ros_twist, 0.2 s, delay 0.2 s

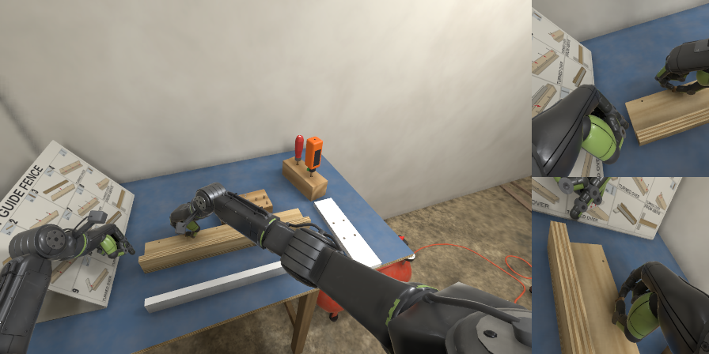R 650 -43 819, 1 5 -100, 80 60 4, 0, tips 17 38 106, 19 56 108, 6 45 62, -10 43 56, -22 41 51. L 619 106 868, -18 -41 -90, -98 13 14, 0, tips 21 -44 80, 17 -47 124, 6 -44 75, -10 -40 66, -22 -38 59. Base. Camera 100 -39 1448, 69 -35 -63, -45 -89 0

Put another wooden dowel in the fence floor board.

right_twist: {linear: {x: -0.002, y: 0.000, z: 0.002}, angular: {x: 0.00, y: 0.00, z: 0.00}}
right_gripper: {position: 0.000}
right_thumb: {thumb_x: 0.000, thumb_y: 0.000, thumb_z: 0.000}
right_index: {index_x: 0.000, index_y: 0.000, index_z: 0.000}
right_middle: {middle_x: 0.000, middle_y: 0.000, middle_z: 0.000}
right_ring: {ring_x: 0.000, ring_y: 0.000, ring_z: 0.000}
right_little: {little_x: 0.000, little_y: 0.000, little_z: 0.000}
left_twist: {linear: {x: -0.002, y: 0.001, z: 0.002}, angular: {x: 0.00, y: 0.00, z: 0.00}}
left_gripper: {position: 0.000}
left_thumb: {thumb_x: 0.000, thumb_y: 0.000, thumb_z: 0.000}
left_index: {index_x: 0.000, index_y: 0.000, index_z: 0.000}
left_middle: {middle_x: 0.000, middle_y: 0.000, middle_z: 0.000}
left_ring: {ring_x: 0.000, ring_y: 0.000, ring_z: 0.000}
left_little: {little_x: 0.000, little_y: 0.000, little_z: 0.000}
cmd_vel: {linear: {x: 0.000, y: 0.000}, angular: {z: 0.00}}
